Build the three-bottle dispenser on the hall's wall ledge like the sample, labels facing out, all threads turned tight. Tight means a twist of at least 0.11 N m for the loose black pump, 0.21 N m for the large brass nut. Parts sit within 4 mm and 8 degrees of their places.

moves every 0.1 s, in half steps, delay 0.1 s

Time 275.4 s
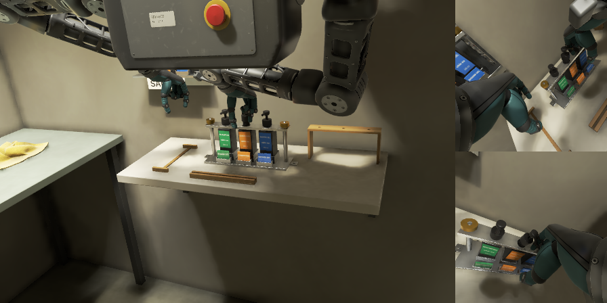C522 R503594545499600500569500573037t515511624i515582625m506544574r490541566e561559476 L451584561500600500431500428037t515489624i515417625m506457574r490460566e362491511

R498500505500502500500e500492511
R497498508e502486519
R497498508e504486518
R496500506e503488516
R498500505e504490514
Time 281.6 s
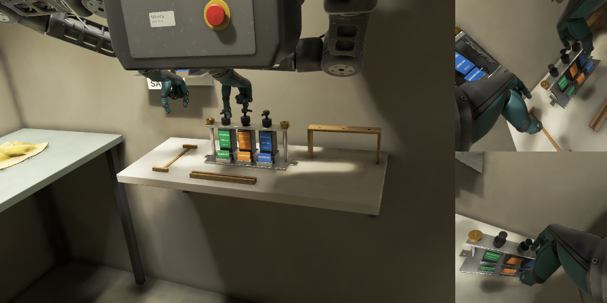C522 R499586547499600500569500572037t515511624i515582625m506544574r490541566e567541493 L451584561500600500431500428037t515489624i515417625m506457574r490460566e362491511

R527498532
R519520529
R506534515
R495530489
R488518468
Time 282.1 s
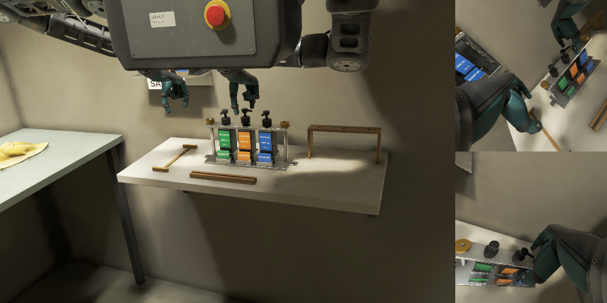C522 R505587553500600500569500572037t515511624i515582625m506544574r490541566e570539494 L451584561500600500431500428037t515489624i515417625m506457574r490460566e362491510

R478508466
R467504475e477502503
R460500494
R460500509
R467500523
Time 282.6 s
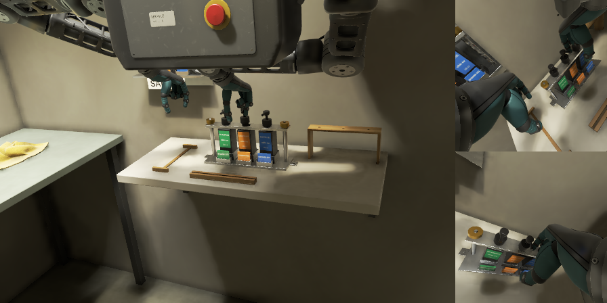C522 R499589547500600500569500572037t515511624i515582625m506544574r490541566e566541493 L451584561500600500431500428037t515489624i515417625m506457574r490460566e362490511

R476500535i501500500
R492500541
R507502541
R523502533
R536500523
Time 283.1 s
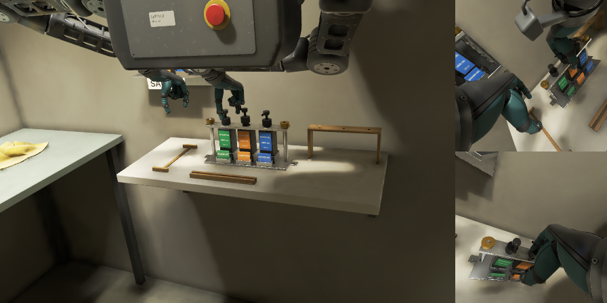C522 R494590555500600500569500572037t515511624i515581625m506544574r490541566e559539496 L451584561500600500431500428037t515489624i515417625m506457574r490460566e362490511

R543500507i500502500
R541502493e541498495
R533502477i500503500
R524500465
R508500459
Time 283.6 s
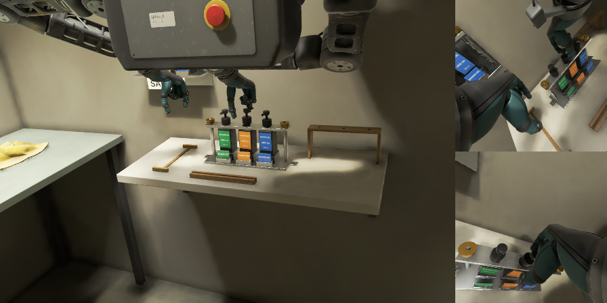C522 R503590556499600500569500572037t515511624i516582625m506544574r490541566e568539495 L451584561500600500431500428037t515489624i515417625m506457574r490460566e362491510

R493502459i499501500
R477502467
R465500476i499498500
R459500492i499497500
R459500507i500496500
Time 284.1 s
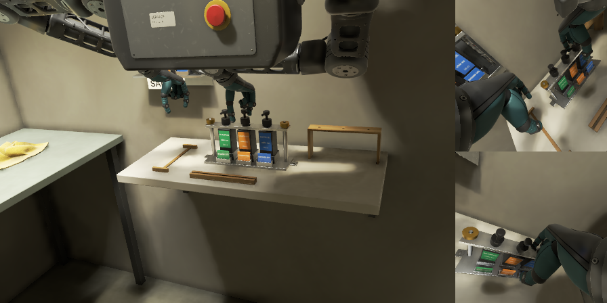C522 R501590547500600500569500572039t515511624i515586625m506544574r490541566e568542492 L451584561500600500431500428037t515489624i515417625m506457574r490460566e362491511

R464500522i501495500
R473500534e468484516
R492500541i501497500
R508500542
R524502535i501501500
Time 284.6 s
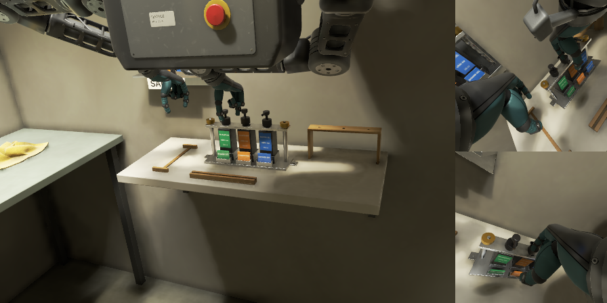C522 R493590553500600500569500572036t515511624i515580625m506544574r490541566e559540496 L451584561500600500431500428037t515489624i515417625m506457574r490460566e362490511

R535502524i501502501
R543502507i501503501
R540500491i500504500
R534502478
R525502467i499504500
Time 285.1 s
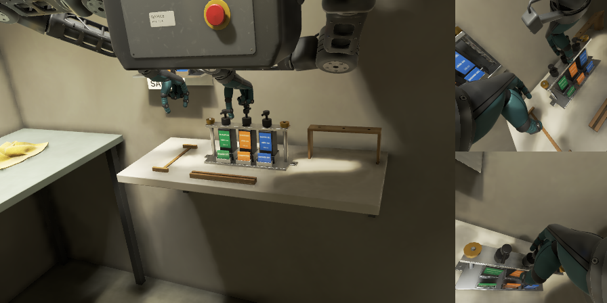C522 R501590558500600500569500572036t515511624i516580626m506544574r490541566e565539495 L451584561500600500431500428037t515489624i515417625m506457574r490460566e362490511

R508500459
R495500459i499501500e508504494
R484500468
R480500480i499498499
R484500489i499497499
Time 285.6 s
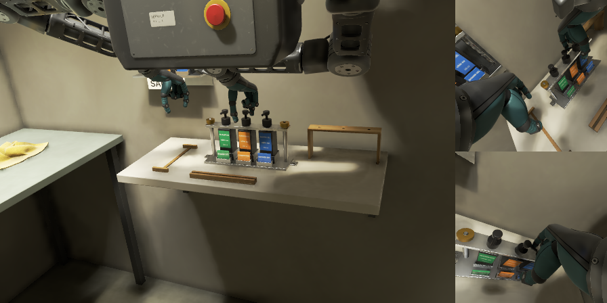C522 R503591548500600500569500572039t515511624i515585626m506544574r490541566e570541492 L451584561500600500431500428037t515489624i515417625m506457574r490460566e362490511

hold
Ri500496500
hold
Ri501496500
R495500498
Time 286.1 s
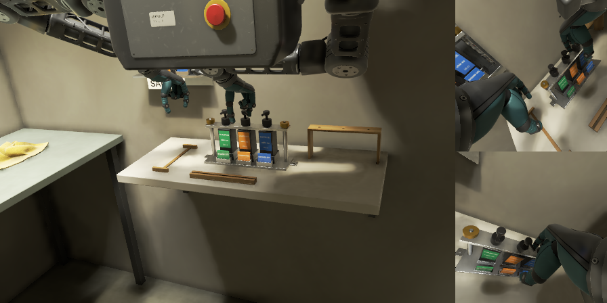C522 R502591547500600500569500572038t515511624i514584625m506544574r490541566e569542492 L451584561500600500431500428037t515489624i515417625m506457574r490460566e362490511

R492500497i501496501
R489500496
R490500498
R488500499
R486500498i501494500
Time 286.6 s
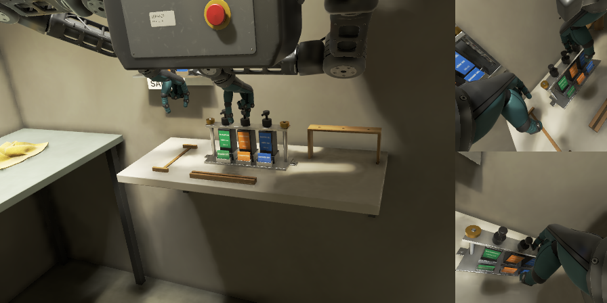C522 R500591547500600500570500572039t515511624i515585626m506544574r490541566e567542492 L451584561500600500431500428037t515489624i515417625m506457574r490460566e362490511

R484500498500498500500i501493500
R483500501
R483500501i502491500
R481500502
R482500504i503490500
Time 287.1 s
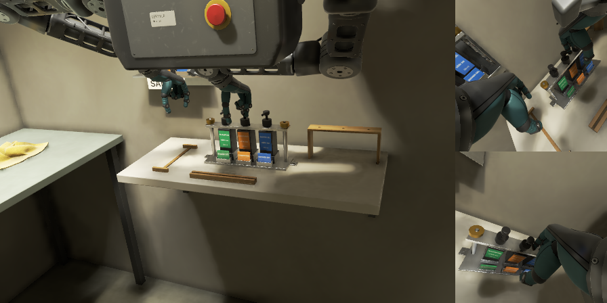C522 R499591547501600500570500571039t515511624i513586625m506544574r490541566e565542493 L452584561500600500431500428037t515489624i515417625m506457574r490460566e362490511

R480498504i504489500
R478498505i505488500
R498500501500500500500
Ri505487499
hold
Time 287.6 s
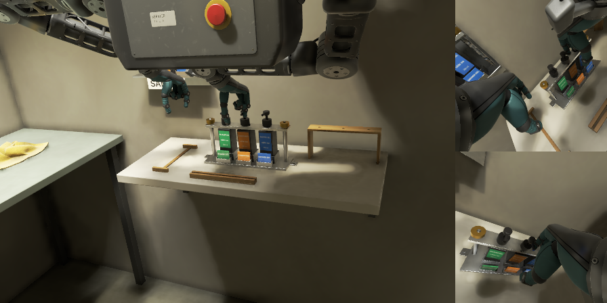C522 R498591547501600500571499570038t515511624i514584625m506544574r490541566e563542493 L452584561500600500431500428037t515489624i515417625m506457574r490460566e362490511

Ri503491499
Ri503492500
hold
R493494499
R496478500i503492500
R504460498501496502500i502493500
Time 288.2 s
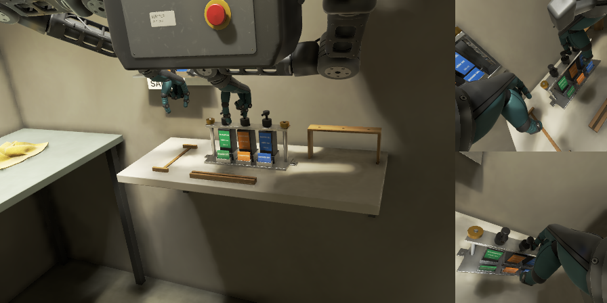C522 R499590547501600500571499570037t515511624i516581625m506544574r490541566e564542493 L451584561500600500431500428037t515489624i515417625m506457574r490460566e362490511

R520444496501492502500
R544446485500484500500i500499500
R569468472500476500500i498506500e593480483
R579492461500468500500i498507500e612480466
R584504457498466501500e615480449
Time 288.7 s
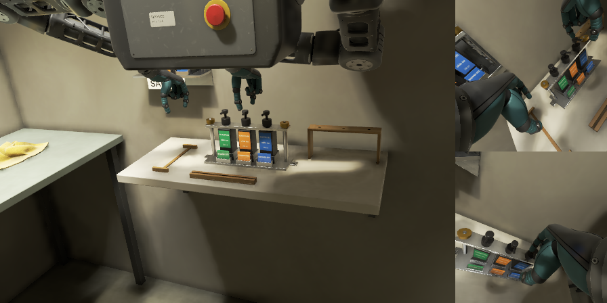C522 R510580543500600500560499580035t515511624i517578625m506544574r490541566e577539492 L451584561500600500431500428037t515489624i515417625m506457574r490460566e362490511

R584508457498466501500i499503500e612476438
R584508459500466500500e608470428
R583508459501466502500e602466420
R582510457499466503500e597460412
R580510458498466501500e587454405
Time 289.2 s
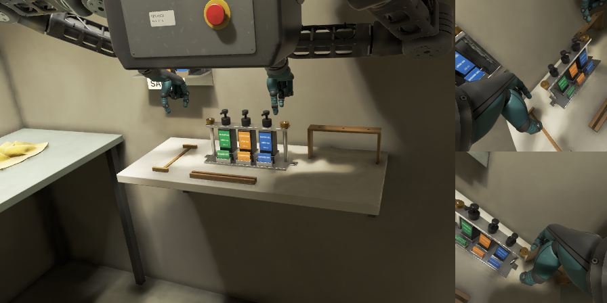C522 R532582531500600500532500595037t515511624i515583625m506544574r490541566e607531474 L451584561500600500431500428037t515489624i515417625m506457574r490460566e362490511

R576508460498468501500e573452402
R568506466500472500500e558456409
R551506473500478500500
R532504484498486501500
R515502494
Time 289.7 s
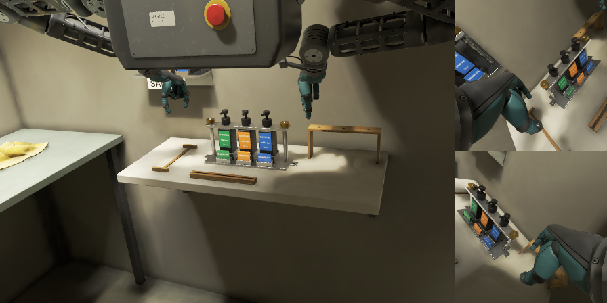C522 R550584522500600500506500600037t515511624i515583625m506544574r490541566e625520451 L451584561500600500431500428037t515489624i515417625m506457574r490460566e362490511

hold
hold
hold
hold
R487498510
R470496522
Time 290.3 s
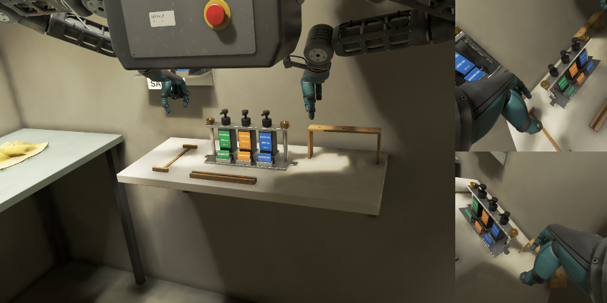C522 R550584522500600499505501600037t515511624i515583625m506544574r490541566e626519448 L451584561500600500431500428037t515489624i515417625m506457574r490460566e362490511

R450494535502500499500
R439492544e462520578
R429490551e453520586
R426490555500502500500e446520585
R427490552e442520576
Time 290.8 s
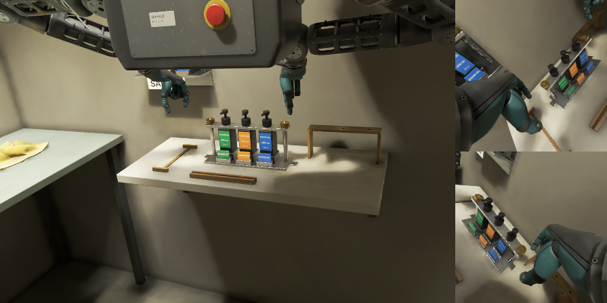C522 R535582533500600500505500600037t515511624i515583625m506544574r490541566e618524465 L451584561500600500431500428037t515489624i515417625m506457574r490460566e362491511

R434490549e446512565
R450494535502500499500
R467496523
R485498511
hold
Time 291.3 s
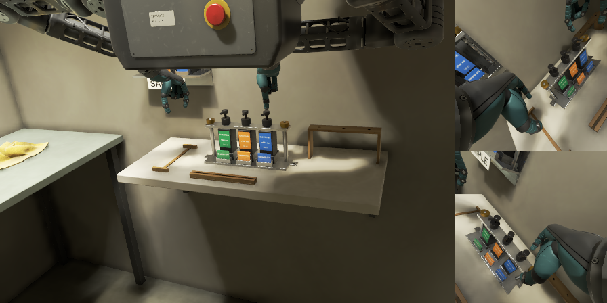C522 R521580543500600500506500600037t515511624i515583625m506544574r490541566e605527480 L451584561500600500431500428037t515489624i515417625m506457574r490460566e362490511

hold
hold
R500500500
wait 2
R488510499
R477522497
